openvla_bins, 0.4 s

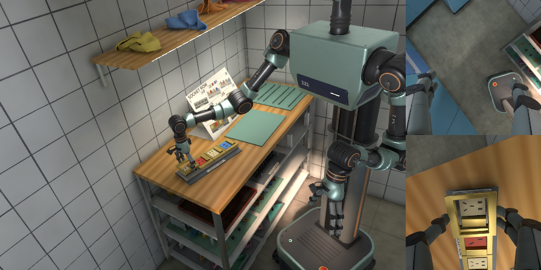R -78 144 1489, 15 82 55, -60 -37 71, 80, tips 0 -50 145, 12 46 147, -12 47 146. L 399 269 1008, -10 90 42, -19 -44 88, 126, tips 0 75 145, 12 -74 147, -12 -74 147. Base. Camera 1011, -15 -82 -56

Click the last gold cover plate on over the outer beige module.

129 131 131 129 131 130 131 128 128 128 128 128 128 128 128 128 128 128 128 128 128 128 255 128 128 128 128 128 128 128 128 128 128 128 128
